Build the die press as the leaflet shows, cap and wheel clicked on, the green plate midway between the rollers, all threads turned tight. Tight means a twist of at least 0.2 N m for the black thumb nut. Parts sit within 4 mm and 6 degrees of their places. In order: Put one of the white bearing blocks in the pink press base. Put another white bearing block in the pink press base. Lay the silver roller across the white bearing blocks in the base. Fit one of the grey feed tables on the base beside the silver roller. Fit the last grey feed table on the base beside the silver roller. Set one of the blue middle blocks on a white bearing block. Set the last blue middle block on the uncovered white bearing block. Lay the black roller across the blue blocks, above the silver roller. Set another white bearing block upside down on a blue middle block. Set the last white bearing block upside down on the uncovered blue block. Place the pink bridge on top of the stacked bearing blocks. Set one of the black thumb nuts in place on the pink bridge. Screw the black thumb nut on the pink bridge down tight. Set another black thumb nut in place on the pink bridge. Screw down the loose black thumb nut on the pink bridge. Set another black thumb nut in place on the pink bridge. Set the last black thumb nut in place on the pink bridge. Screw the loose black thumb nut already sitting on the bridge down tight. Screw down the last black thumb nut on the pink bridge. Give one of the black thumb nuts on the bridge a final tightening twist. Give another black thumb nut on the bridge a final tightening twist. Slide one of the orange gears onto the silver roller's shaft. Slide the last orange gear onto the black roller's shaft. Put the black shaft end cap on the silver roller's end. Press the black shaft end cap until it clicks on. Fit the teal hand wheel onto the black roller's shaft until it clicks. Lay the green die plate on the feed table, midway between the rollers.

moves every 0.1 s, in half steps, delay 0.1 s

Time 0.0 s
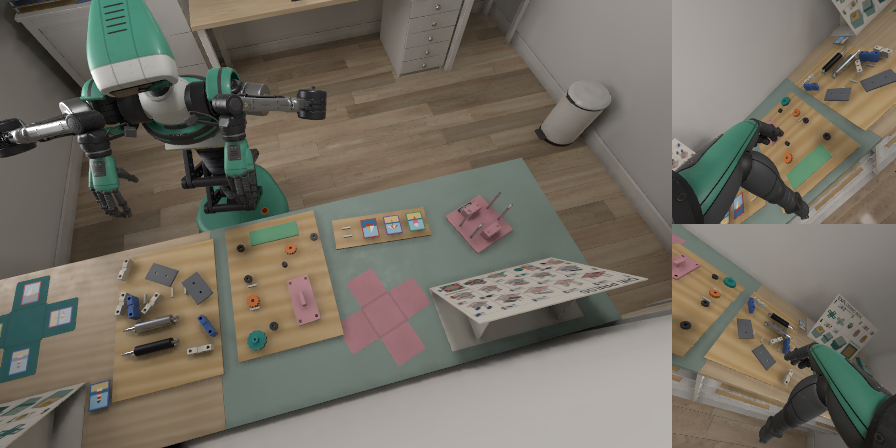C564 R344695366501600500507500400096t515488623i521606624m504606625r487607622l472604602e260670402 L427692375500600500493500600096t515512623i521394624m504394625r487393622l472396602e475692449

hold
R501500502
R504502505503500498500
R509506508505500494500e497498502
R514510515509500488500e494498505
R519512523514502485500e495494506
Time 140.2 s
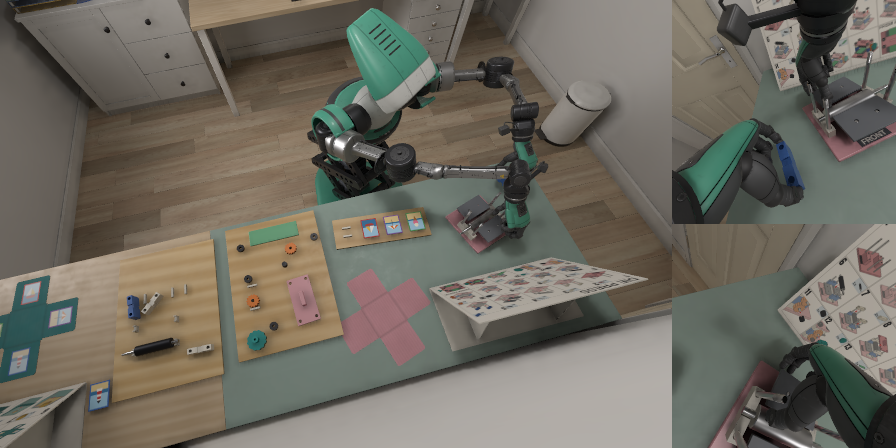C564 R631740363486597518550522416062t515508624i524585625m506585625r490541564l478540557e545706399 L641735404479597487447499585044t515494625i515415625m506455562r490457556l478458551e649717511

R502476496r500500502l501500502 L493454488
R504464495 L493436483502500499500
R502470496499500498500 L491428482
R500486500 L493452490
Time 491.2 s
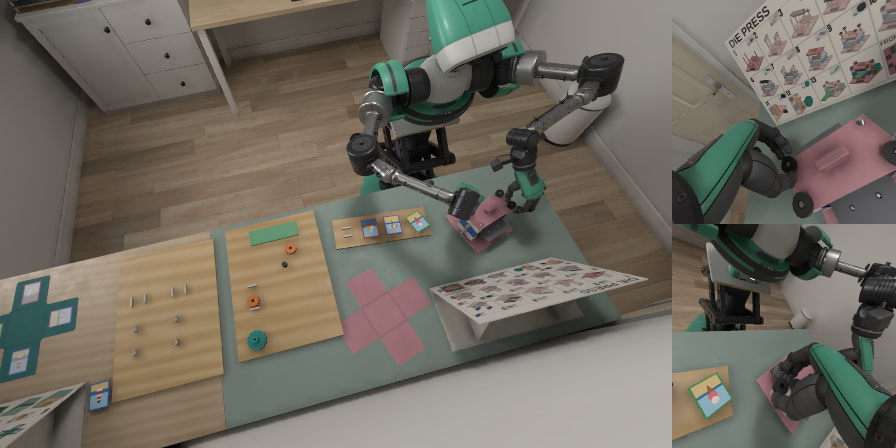C564 R583715364501600500556499583017t516531624i524563625m506563624r489543556l478542551e516691395 L633723371499600499440500580024t515474625i524435625m507436625r490459566l478461560e687668445

L498498501502490499500
L501500502502504499500t501493499i499501500m500502499
Rt502518494i498493498 L501500502502522499500t502481495i499505498m499507496r500500498l501499498
L501500502502556499500t502477493i498507497m499509495r500500497
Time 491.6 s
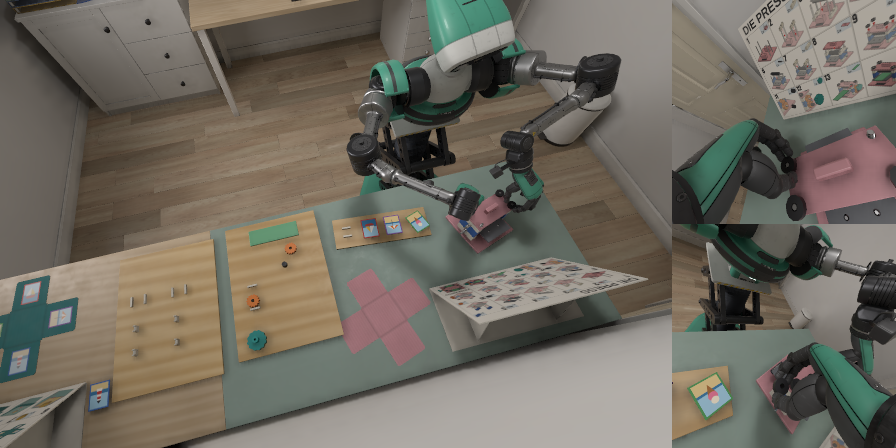C564 R583715364501600500556499583017t515531624i524562625m506563624r489543556l478542551e516690396 L633723371499600499433500574021t515474625i524438625m507438626r490459566l478461560e683666442

Rt502519494i498492498m500490497 L501500502500584500500l501499497e561522545
L503500500500596500500t501476491i499509496m500511495r500500497l501500497
Rm500490496 L503500500500598500500t501472489i498512495m500513494r500500497
L502500499501598502500t500468487i498515495m499515493l500500498
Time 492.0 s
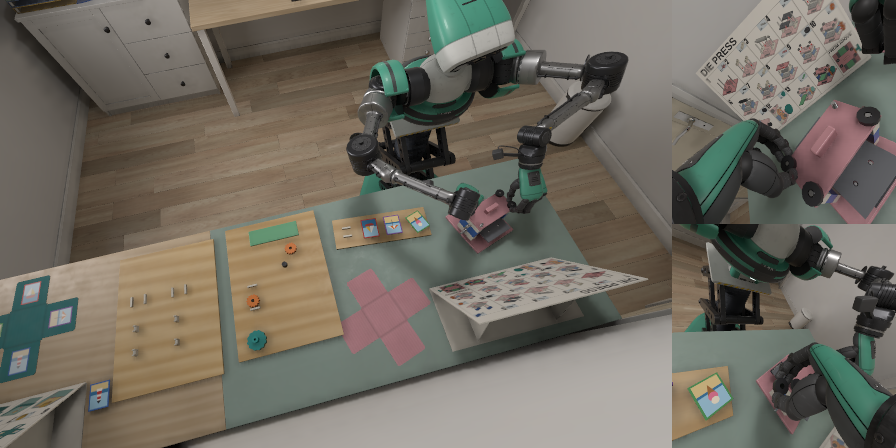C564 R583715364501600500556499583017t515531624i524563625m506564625r489543556l478542551e516691395 L633723371500600501489500599016t517470624i524438624m506439624r490459562l479460556e693671450

L502498499501598502500t500465484i497517494m499517492r500500497l500500498e533540525
L503500500498598501500t501462482i497518493m499518491l500500498
L503500500498598501500t500464483i497517493m500517492r500499497l500499498
L502500499501598502500t499467485i498516493m500516492l500499498
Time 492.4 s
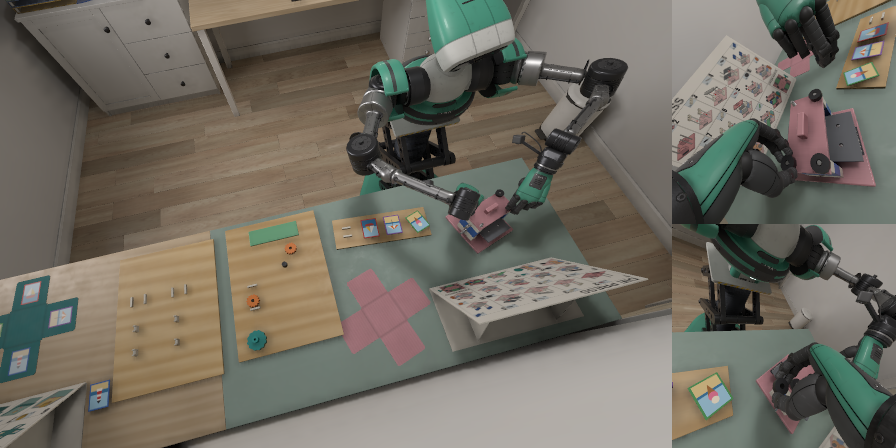C564 R583715364501600500556499583017t515531624i524563625m506563625r489543556l478542551e516690396 L633723371501600500557500582015t518469624i523438625m505440624r490459559l479460554e701679455

L502500499501598502500t498470487i498515494m500515493r500499498l500499498e479536458
L502500499501598502500t497472489i498514495m500514494
L501500502501598502500t497474490i497512496m500513494r499499499l500499499
L501500502501598502500t497476490m500512494r499499499l500499499e440510440
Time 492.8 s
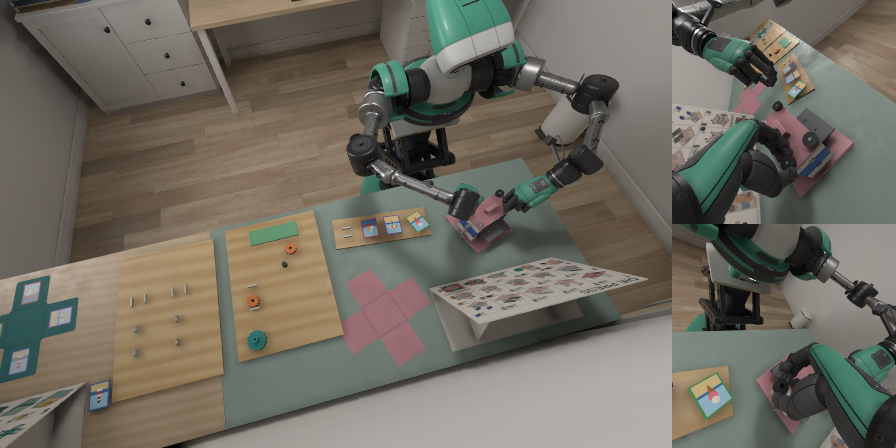C564 R583715364501600500556499583017t515531624i524563625m506563625r489543556l478542551e516691395 L633723371501600500597499524015t517469624i524438625m506439625r490458557l478459552e697687447

L500502503501586502500t498485495i498507497m500508496r500499499
L500500503501552502500t500497499i500502499m499502499r501500500l500501500
L500500503502520499500t500501500i501500500m500499500r501501501
Lt499501500i501499500r500501501
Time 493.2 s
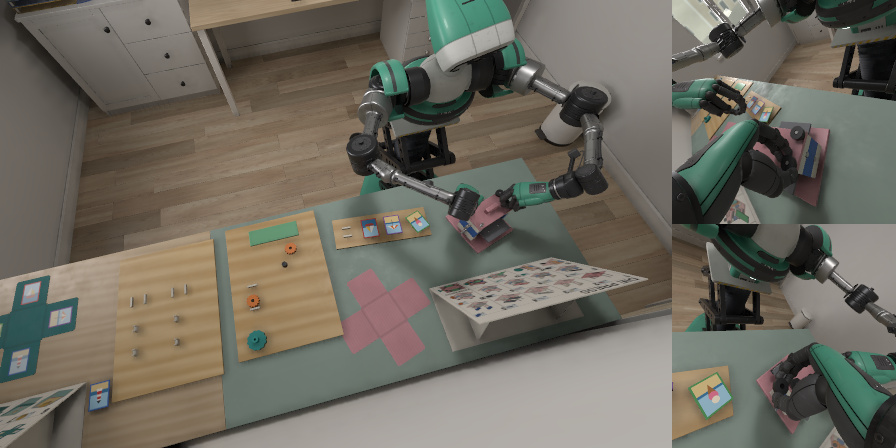C564 R583715364501600501556499583017t515531624i524563625m506563625r489543556l478542551e516690396 L633723371499600500597500475017t519470624i524437625m505439625r490458556l478459551e686689437

Lt498501500i500498500m500498500
Lt499502500i500497500m500498500
Lt498504500i500495500m500495500r500500502l501500501
Lt498504500i500497500m501494500r500502503l501501505
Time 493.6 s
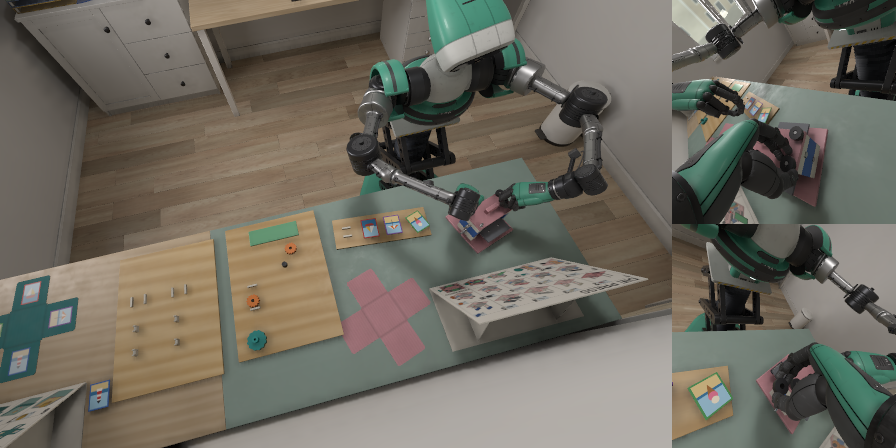C564 R583715364501600500556499583017t515531624i524563625m506563625r489543556l478542551e516690396 L633723371500600500597500474022t518473624i525435625m505436625r490459557l478459551e685689436

Lt498502500r500501506
Lm501499500r500501504l500501503
Li499499500r500501503l500500502
L500498500500486500500r500500502l500500502
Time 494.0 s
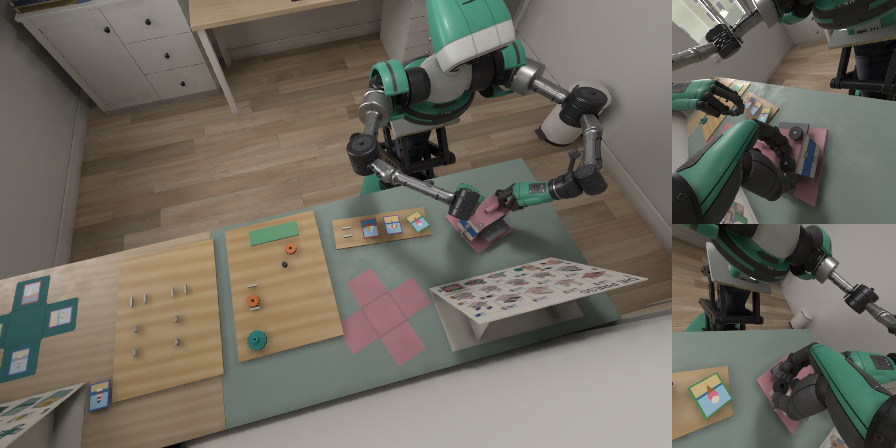C564 R583715364501600500556499583017t515531624i524563625m506563625r489543556l478542551e516690396 L633723371500600500597500474029t516475624i524432625m506431625r490460562l478461556e685689436

L502500499500450500500i499499501r500500502
L502500499500420500500l500500502e558494552
L502498499498408501500r500500502
L500498500498406501500e550476560
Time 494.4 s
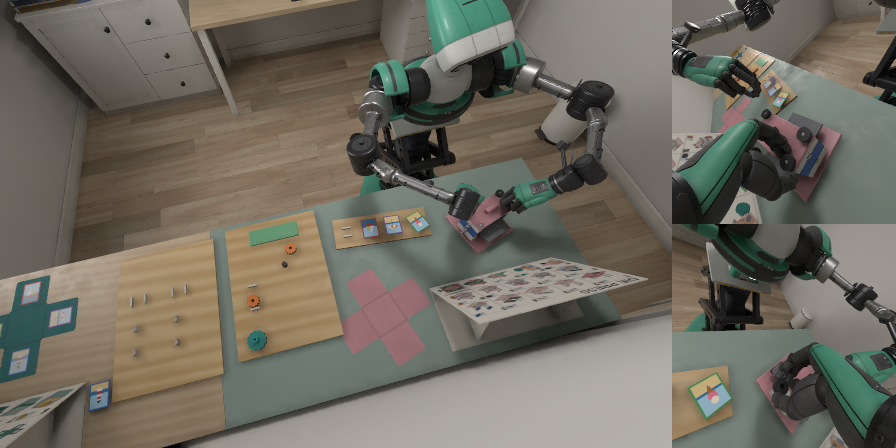C564 R583715364501600500556499583017t515531624i524563625m506563625r489543556l478542551e516691395 L633723371501600501599499515029t516475624i523431626m506432625r491460565l478461558e692689442

L499496498497406500500l501500501
L500498500499406498500t499497501i500505500m500504501
L498498501500406500500t499496501i500506500
L500498500498422501500t500496500i500506500m500505500e500462517
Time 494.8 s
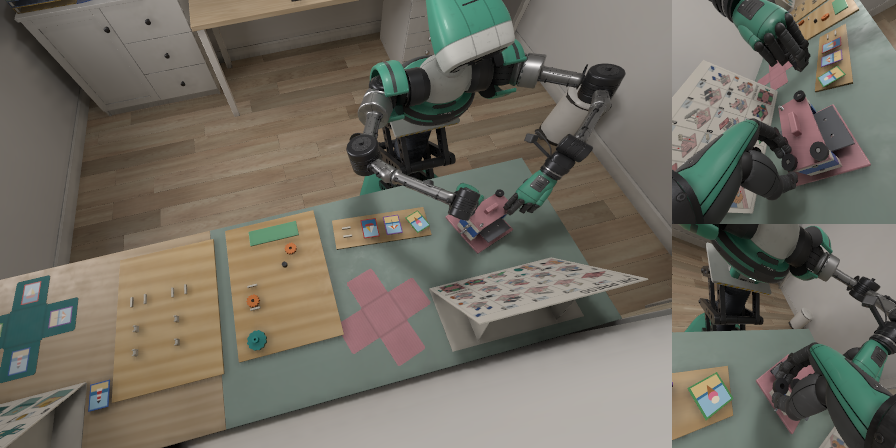C564 R583715364501600500556499583017t515531624i524563625m506563625r489543556l478542551e516691395 L633723371501600501566499575026t515474625i523434626m506433625r491460566l479461559e700683453

L500498500498460501500t500494500i500505500m500506500
L500498500500492500500t501493498i500503499m500503499
L500500500500506500500t503477492i498511496m499509496r500499498l500500498
L500500500500518500500t505464484i497518493m499515492r500500497
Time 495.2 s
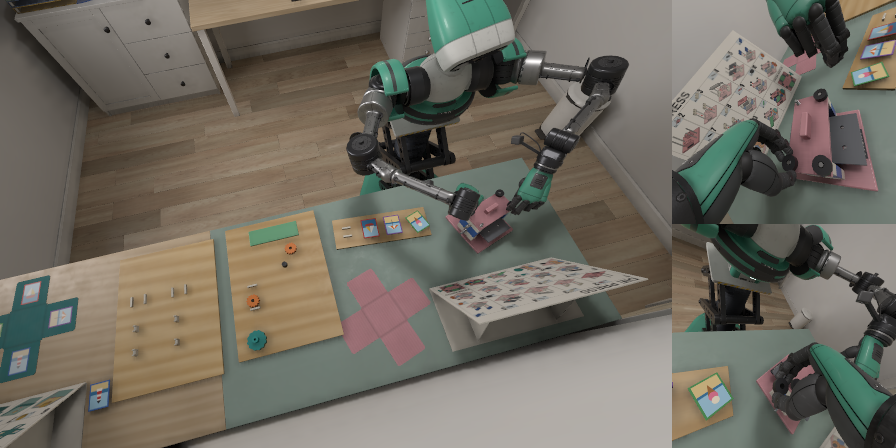C564 R583715364501600501556499583017t515531624i524563625m506563625r489543556l478542551e516690396 L633723371500600500545500589019t514471625i524437626m506438625r491460566l479461560e700678455

L500500500501544502500t504469488i498516494m499512494l500500497
L498498501501564502500t504475491i498514495m500509496r500500497
L498498501500574500500t502479493i498512496m500506497r500500497l501500498
L497500502500576500500l501499498e483520470
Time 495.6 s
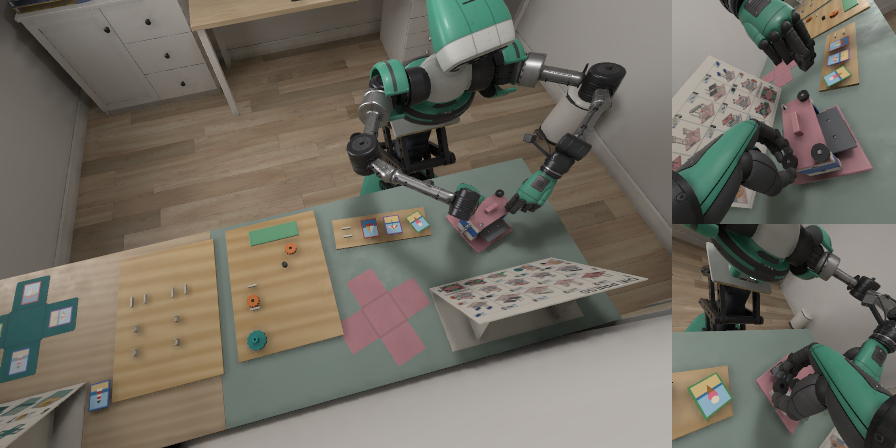C564 R583715364501600500556499583017t515531624i524563625m506563625r489543556l478542551e516690396 L633723371500600500573500568015t517469624i524437626m506440624r491460562l479460556e701682454

L495500504500574500500t499478492i498515495m500506497r500500497l500499498
L496500505500572500500t497477491i499516494m500506497l500500498
L496500508500572500500t496476490i499517494r499500497l500500498
Rt503519494 L496500508502572499500t495476491r499499498l500500498
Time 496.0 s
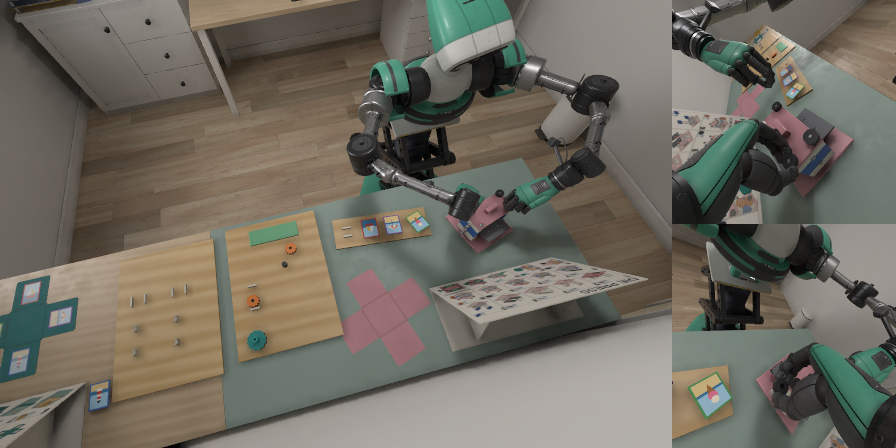C564 R583715363501600501556499583017t515531624i524563625m506563625r489543556l478542551e516690396 L633723370500600500598500522015t520468624i523435626m506442624r491460559l479460554e696687446

L497498510502572499500t494476490i498519493m500506497l500499498
L497498510502562499500t493476490r500499499e453502457
L497498510502536499500t491477490r500499499e473494477
Lm501504498r500499499l500499499
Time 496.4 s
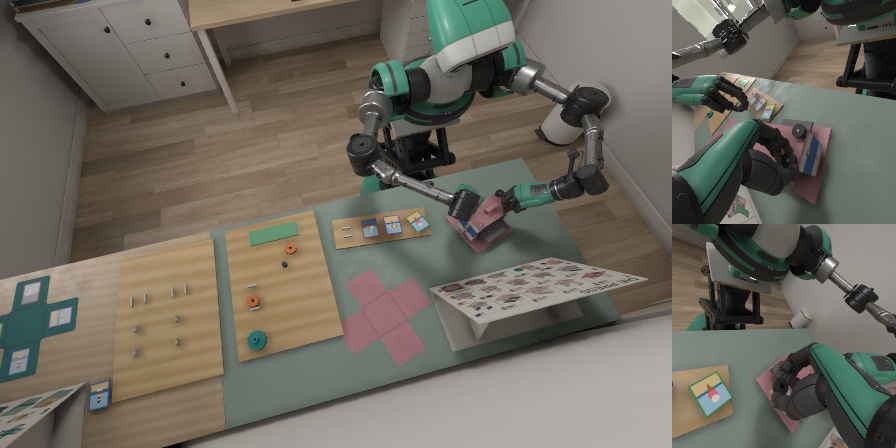C564 R583716363501600501556499583017t516531624i524563625m506563624r489543556l478542551e516690396 L633723370499600500597501477013t522468624i525436625m505443623r490459557l479459552e687689437

Lt489476490
hold
Lt488476490r500498499
hold
Lt494486496i498511497m501502499r500499500
Lt499498500i500502500m500501500r500501500
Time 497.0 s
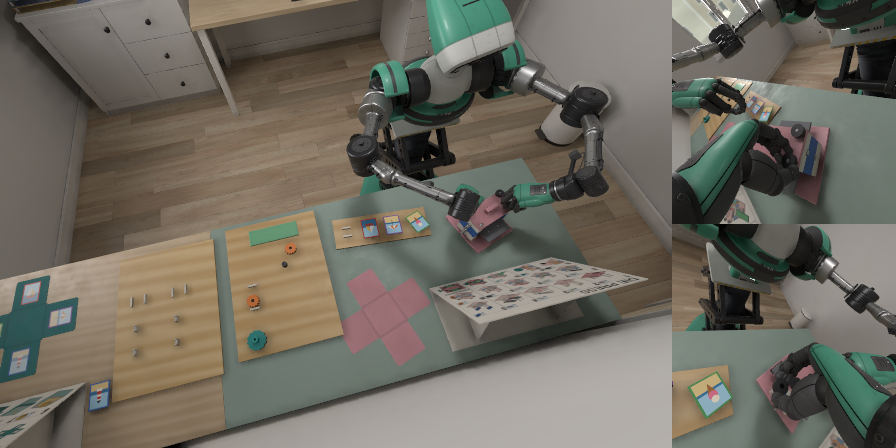C564 R583715363501600501556499583017t516531624i524563625m506563624r489543556l478542551e516691395 L633723370499600500597501475013t522468624i525436625m505443623r490457556l478458551e685689436

Lt500501500i500499500m500499500
Lt500501500i500498500m500498500r500501500
Lt499501500i500498500m500497500
Lt499502499i500497499m500496500
Lt497507500i500494500m501488501r500501502l500501502
Lt494508500i499496500m501485502r500501506l500501503
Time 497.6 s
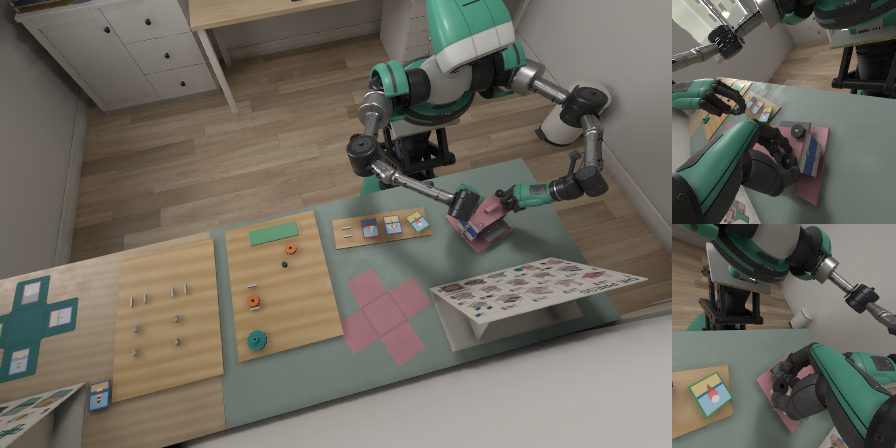C564 R583715363501600501556499583017t516531624i524563625m506563624r489543556l478542551e516691395 L633723370499600500597501474018t523471624i525433626m504442623r490458556l478458551e685689436

Rt501519493m499491496 Lt494506500m502485501l501502506
Lt496502500m501495501
Lm501499501r500500502l500500503
Lt499500501m501501501r500500502l500500502
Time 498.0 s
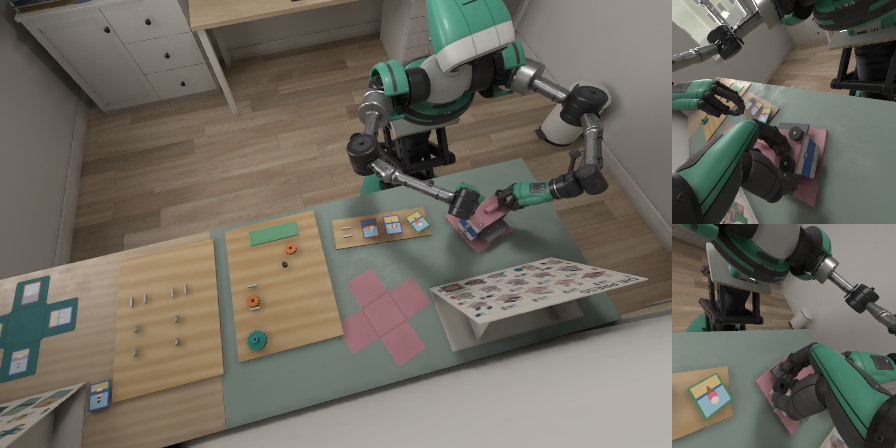C564 R583715364501600500556499583017t516531624i524563625m505563624r489543556l478542551e516691396 L633723372500600500597500474035t517478624i524429626m506427624r490459562l479460556e686689436

Ll500500502
Rt500518494i499491497 Lt499500500r500500502l501501502
Lm500501500r500500502
hold
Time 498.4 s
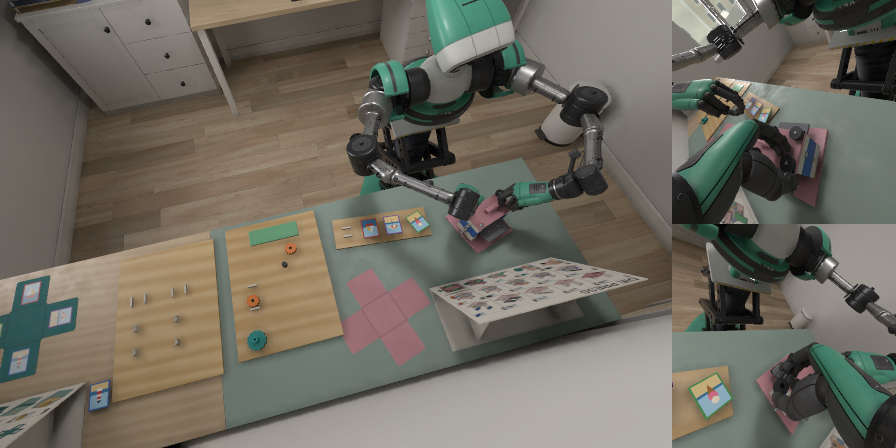C564 R583715364501600500556499583017t515531624i524563625m505563624r489543556l478542551e516691395 L633723371500600500597500474034t516478625i524429626m507428625r490459564l479460559e686689436

hold
L500498500500458500500
L499498498499414498500t500498500i500503500m499503500
L502498499497394500500t500492500i500509500m499504500e566482568
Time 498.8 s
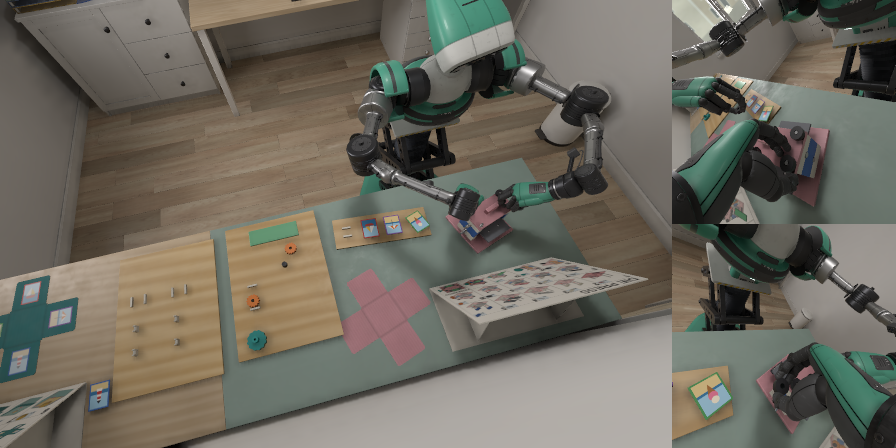C564 R583715364501600501556499583017t514531624i524562625m505564625r489543556l478542551e516691395 L633723371500600501599500485033t515478624i524429626m507431625r490460565l479461559e688689438

L500500500498402501500t500489500i500506500
L498498501498440501500i500506500m500505500
L500500500498482501500t500499500i500501499m500504500
L499500498500504500500t501502500m500504501
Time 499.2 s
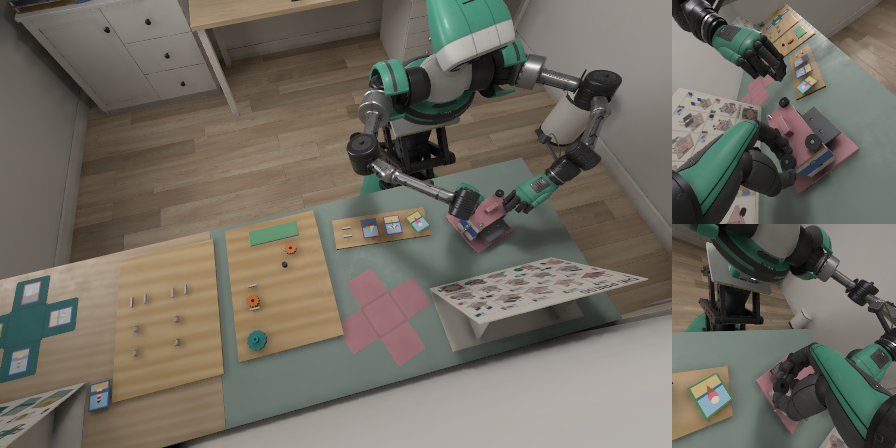C564 R583715364501600500556499583017t514531624i524562625m505564625r489543556l478542551e516690396 L633723371500600500588500548020t514471625i524435626m506435625r490460565l479461559e699685450

L499500498500512500500t501491498i499506499m500503499
L498500501500532500500t503473490i498514496m499509495r500500498l500500498
L500500503500552500500t503466487i497516495m499512494r500500497e477510469
L498500501501564502500t503471488m499511495l501500497
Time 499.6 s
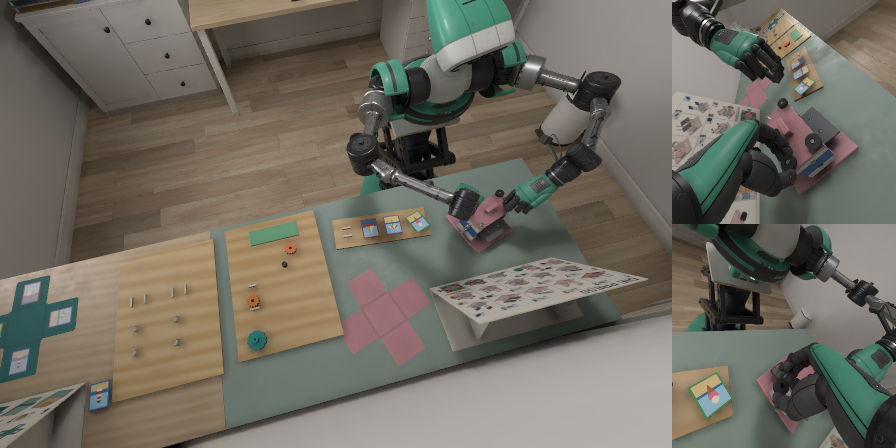C564 R583715364501600500556499583017t514531624i524562625m505564625r489543556l478542551e516690396 L633723371500600500593500538017t515470624i524437626m506438625r490460565l479461559e697687448

L497498502501566502500t502470487i497518493r500500497
Rt503518494 L496498505502566499500t500469486i498520493m500510495r500500497l501500497
L498498507502562499500t498468485i498521492e452498458
L496498505500540500500t496470487i497520493m501508496r499500497l500500498
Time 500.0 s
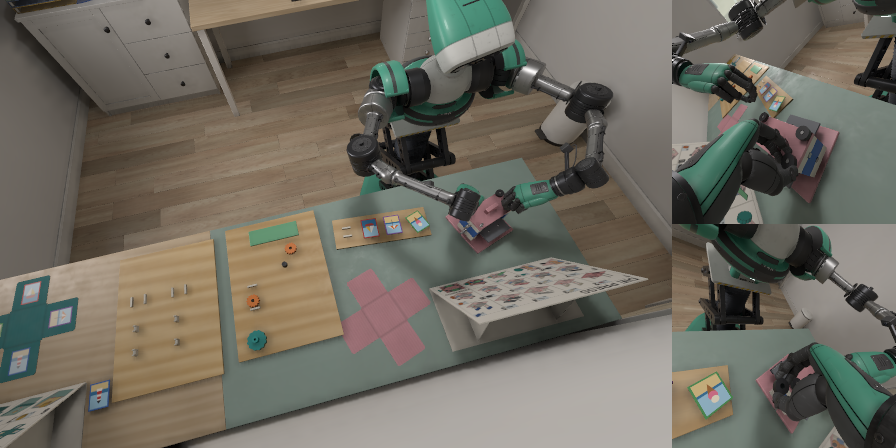C564 R583715363501600500556499583017t514531624i524562625m505564625r489543556l478542551e516691395 L633723371500600500600500492014t520467624i524436626m505441624r491460561l480461556e690689439

L498498507500516500500t493473488i497518493l500500498
Lt490474489m501505497r500499497l500500498
Lt489476490i497517494m501504498r500499498l500499498
Lt488477491i497516495
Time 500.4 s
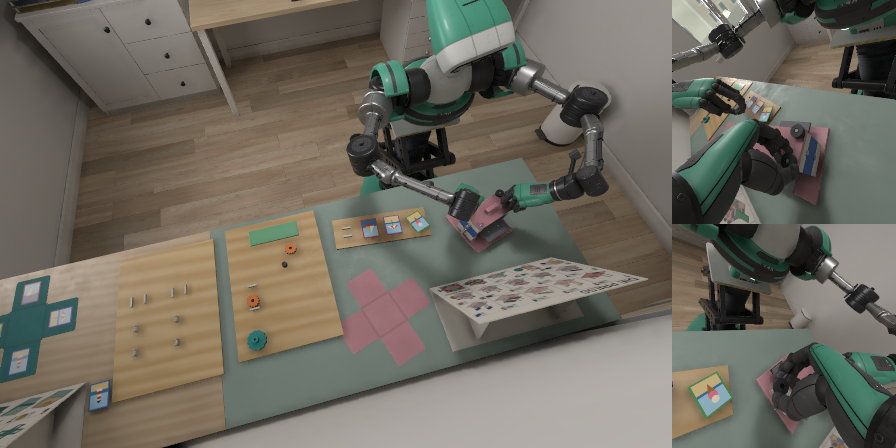C564 R583715363501600501556499583017t515531624i524562625m505563624r489543556l478542551e516691395 L633723370499600500597501475013t523467624i525436626m504442623r490460559l479461553e686689436

Lt487478491i497515495m502503499r499499499
Lt495485495i498512496m501502499r500499499
Lt497494499i499504499m500501500r501500500
Lt501500500i500499500m500500499r500501500
L499498508t500501500m500498500
Lt500501499i500498500m500497500
Lt499502499i500498499m500496500
Lt498505500i500495500m500492501r500500502l500501501
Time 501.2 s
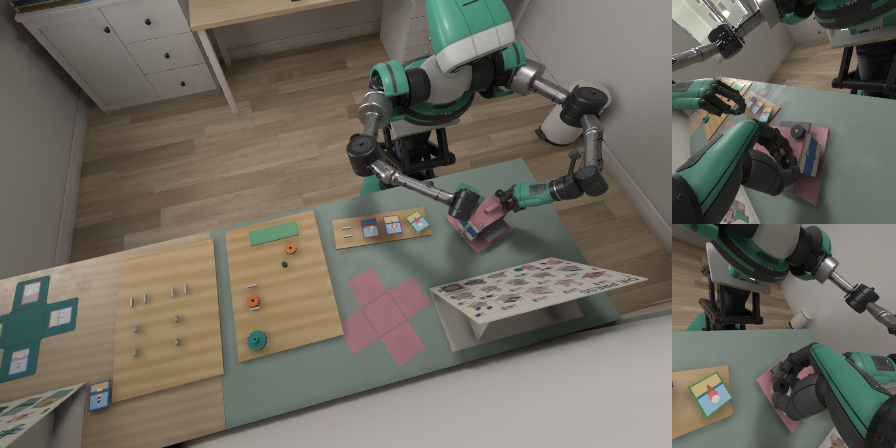C564 R583715363501600501556499583017t515531624i524562625m505563624r489543556l478542551e516691395 L633723370500600500597500475017t523470624i524435626m504441623r490459557l479460552e685689436

Lt494508500i500495500m501488501r500500504l500501502
Lt494507500m502490501r500501504l500501505
Lt495504501m502495501r500500506
Rt501518494i498491497m501491497
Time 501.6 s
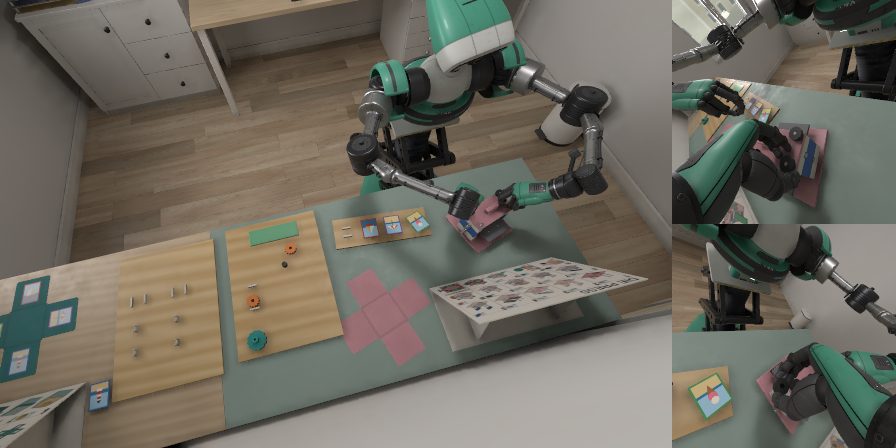C564 R583715364501600500556499583017t515531624i524562625m505563624r489543556l478542551e516691396 L633723372500600500597500474032t518477624i524429626m505430624r490460560l478461554e686689436

Lt498500500m501499501l501500502
Lr500500502
Ll500500502
hold
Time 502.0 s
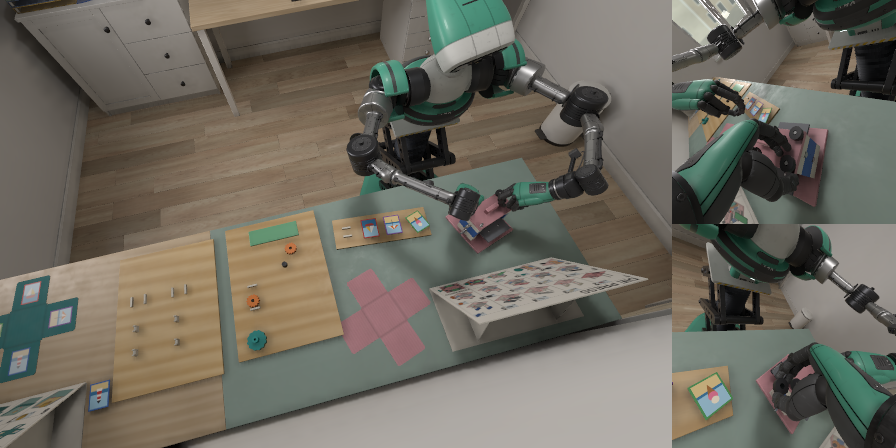C564 R583715364501600500556499583017t515531624i524562625m506564625r489543556l478542551e516691395 L633723371500600500597500474034t515478624i524429626m506428625r490460565l479461558e686689436

hold
R517500493 L500494500
R538500484 L500486500
R564500472 L503470500i499500500m500501500
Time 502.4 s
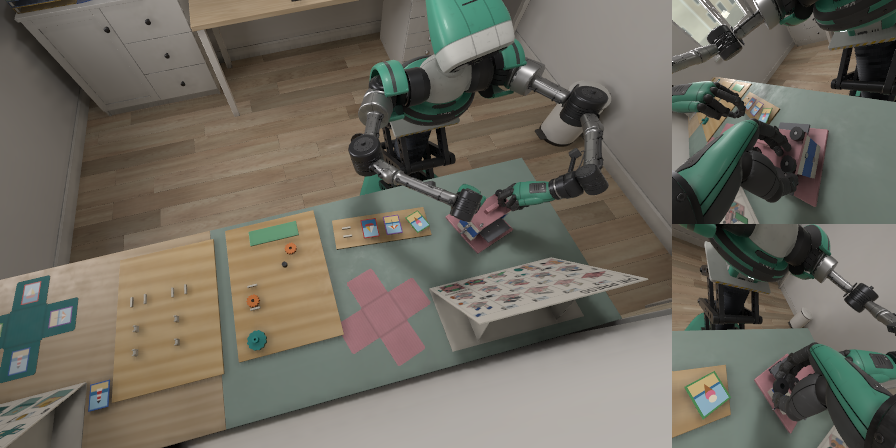C564 R586715363501600501556499583017t515531624i524562625m507564625r489543556l478542551e518690395 L633722371500600500597500474034t515478624i524429626m507428625r490460566l478461559e686689436

R583500464498500501500 L507456502
R583506464t502519494i499490497m499490496 L525446507
R570512470t503522493i498489496m499488495 L544442512
R541512482t503523492i498488496 L566448518e520476520
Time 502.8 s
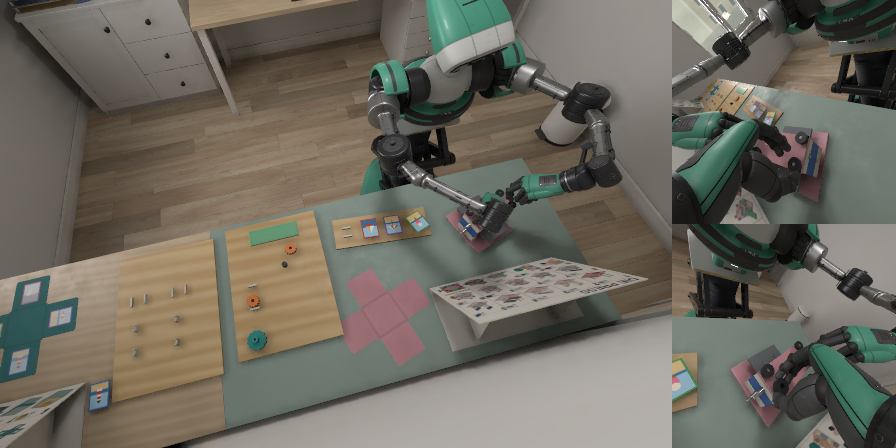C564 R602717355500600501556499583017t514531624i524562625m506564625r489543556l478542551e538688393 L637712372500600500597500474034t515478624i523429626m507429625r490460566l478461559e685686436

R518510491 L577460520e526482528
R503506498 L565472517e520488520
L542482513
L520492507
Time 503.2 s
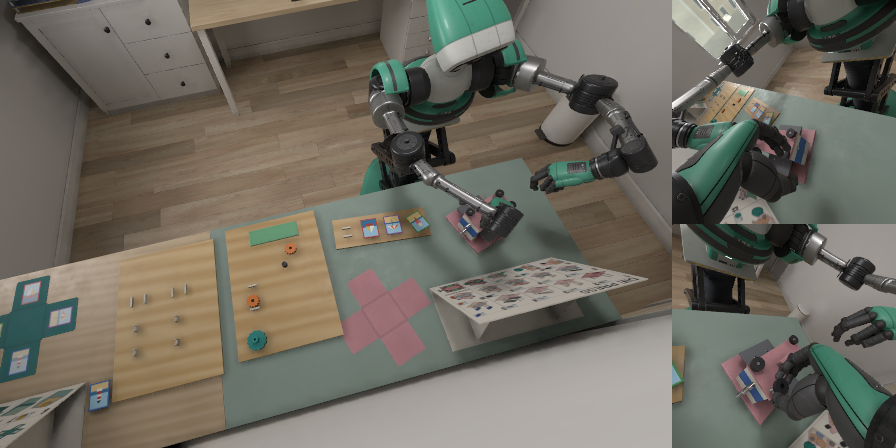C564 R606719354500600501556499583017t515531624i524562625m506564625r489543556l478542551e547688395 L651704376499600500597501474034t515478624i523429626m507429625r490460566l478461559e690682441

hold
hold
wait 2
R500500500 L500498500
R500502500
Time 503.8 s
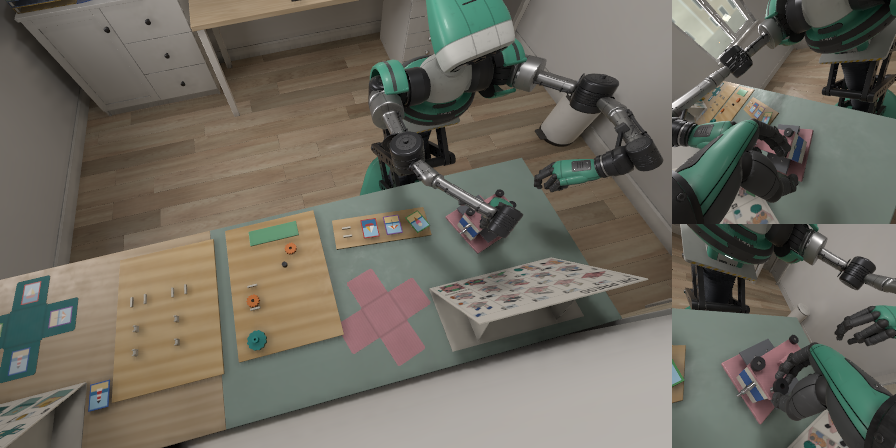C564 R606719354500600500556499583017t515531624i524562625m506564625r489543556l478542551e547688395 L652704376500600500597500474034t515478624i523429626m507429625r490460566l478461559e691682442

R500506503
R500506503
R501506502
R503506500
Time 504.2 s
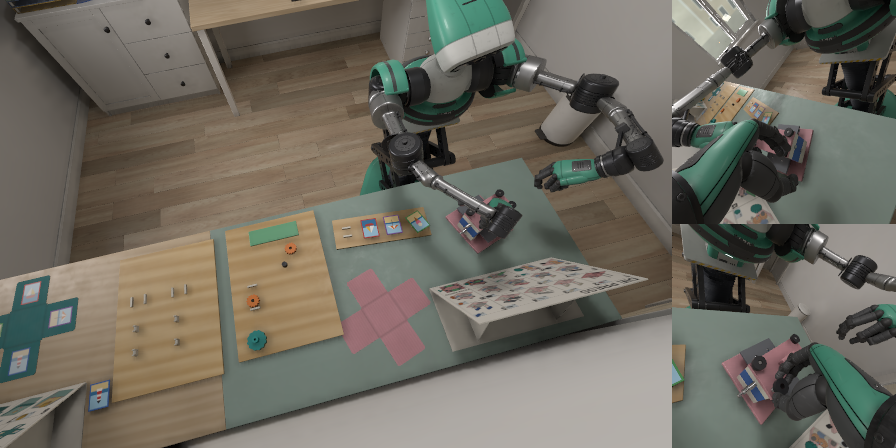C564 R606720354500600500556500583017t515531624i524562625m506564625r489543556l478542551e546689394 L652704376500600500597500474034t515478624i523429626m507429625r490460566l478461559e691682442

R501510502
R501512502
R500510500
R500506500
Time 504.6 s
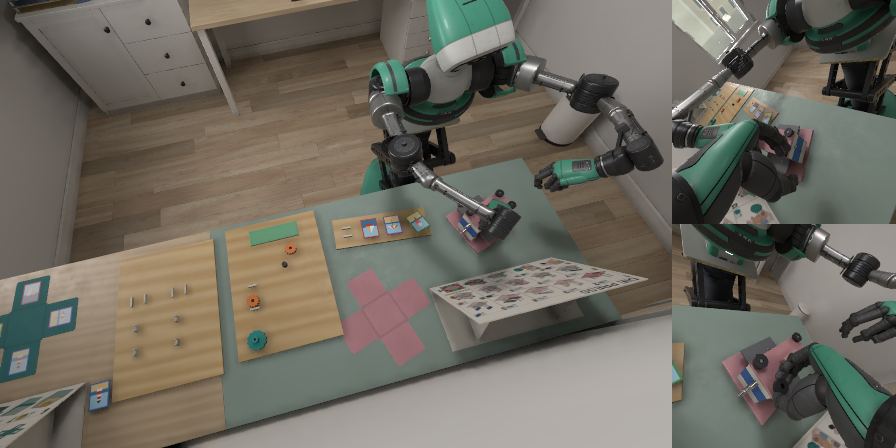C564 R606722354500600500556500583017t515531624i524562625m506564625r489543556l478542551e546690394 L652704376500600500597500474034t515478624i523429626m507429625r490460566l478461559e691682442

R498502501
hold
R500500500t504524492
hold
hold
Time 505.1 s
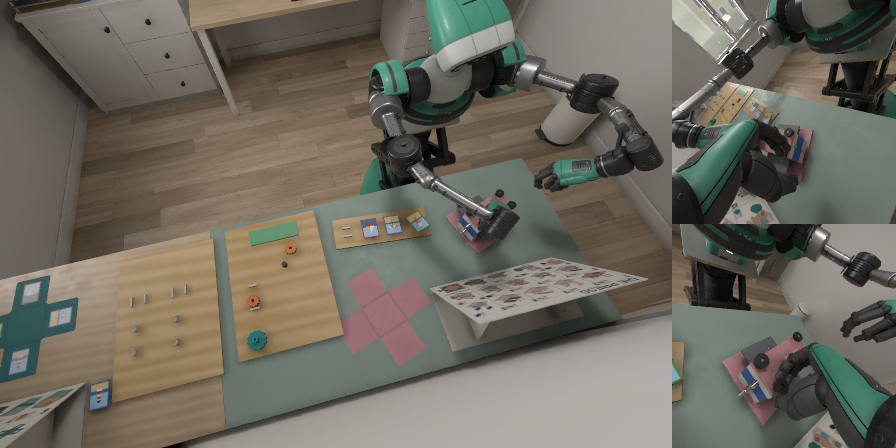C564 R606723354500600500556499583017t515531624i524562625m506563625r489543556l478542551e546690394 L652704376500600500597500474034t515478624i523429626m507429625r490460566l478461559e691682442

R500502500498544501500t502512496i499494498m500494497e432504493
R498502501498588501500t500500499i500499500m500499500
R497502502500608500500t499501500i500499500
R498502501500610497500m500499500e379498515
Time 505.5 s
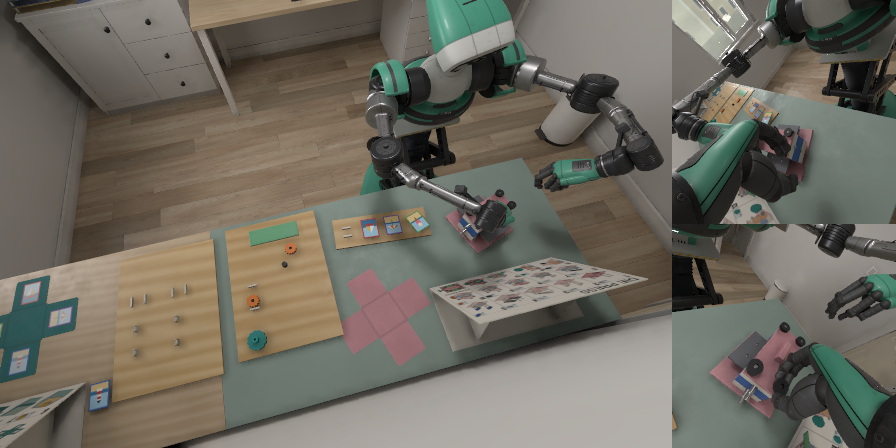C564 R606723354499600499584501554019t515530624i524563625m506564625r489543556l478542551e533691393 L652704376500600500597500474034t515478624i523429626m507429625r490460566l478461559e691682442

R498502501499610498500t501504500r501498510l501497508
R498502501499610498500t501509498i499496499m500496499r501498508l501498507
R500502500499606498500t501510497m500495498r500499503l501499502e445466523
R500502500500602497500t501507498m500496499r500500497
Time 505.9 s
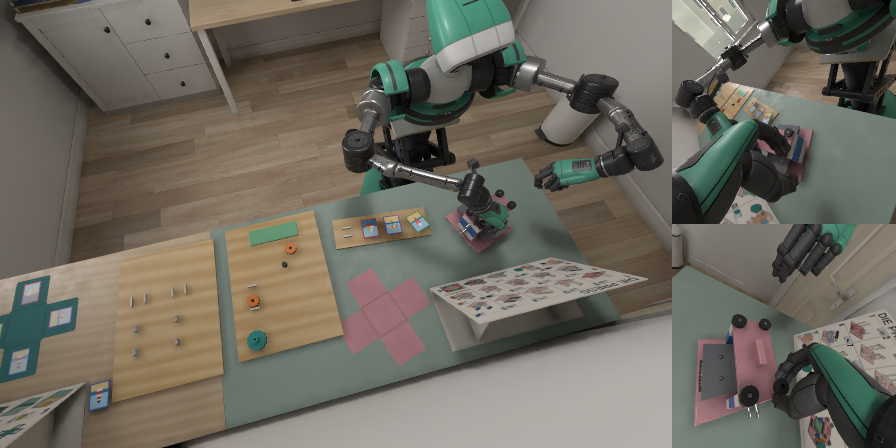C564 R606723354499600500597501476018t515531625i524562625m506565625r490541564l479539558e512689397 L653704376500600500597500474034t515478624i523429626m507429625r490460566l478461559e691682442

R500502500500602500500t501505498i499497499m500497499
R499502498500606500500t501504499r500501497l500501498e521452505
R499502498500608500500t501505499m500496499
R499500498500610500500t501509498i499495499m500494498l500501498
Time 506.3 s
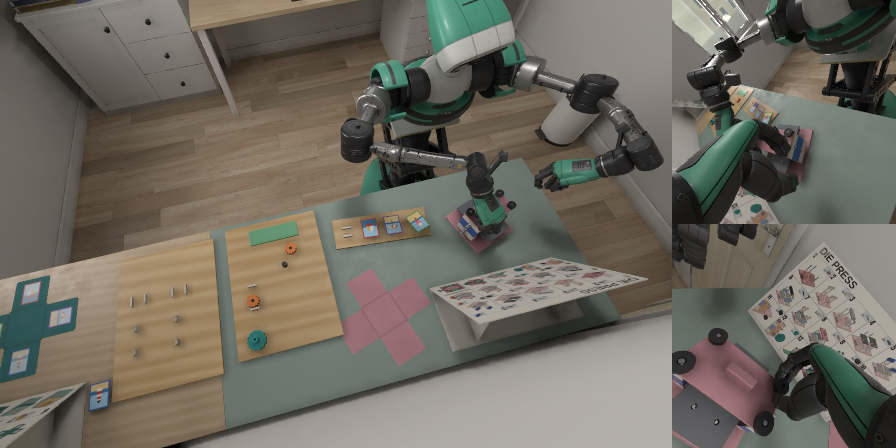C564 R606723354500600500554501416018t515530624i524563625m506565625r490541559l479540554e510680399 L653704376500600500597500474034t515478624i523429626m507429625r490460566l478461559e691682442

R499502498500612500500t500512496i499494498m500493497r500501498l500501498e586464491
R499500498498614501500t500511497
R499500498498612501500m499495498r500501498
R499498498500612500500t500512497l500500499e606498499
